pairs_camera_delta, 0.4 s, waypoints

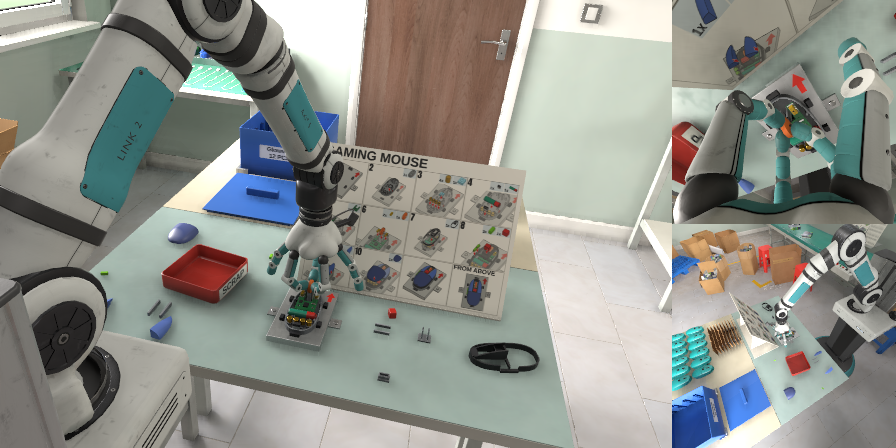R -48 120 1008, -7 87 49, -20 47 -86, 13, tips 0 -12 131, 90 -29 145, 10 12 132, -10 11 132, -89 -29 145. Base. Camera 659, 7 -86 -50

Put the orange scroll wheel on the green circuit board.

position x=+0 y=+3 z=+2 grip=-12 thumb thumb_x=+0 thumb_y=+2 thumb_z=-1 index index_x=+0 index_y=+0 index_z=+0 middle middle_x=-11 middle_y=-2 middle_z=-6 ring ring_x=+12 ring_y=-3 ring_z=-8 little little_x=+0 little_y=+0 little_z=+0 | base forward=+0 left=+1 turn_left=+0.0
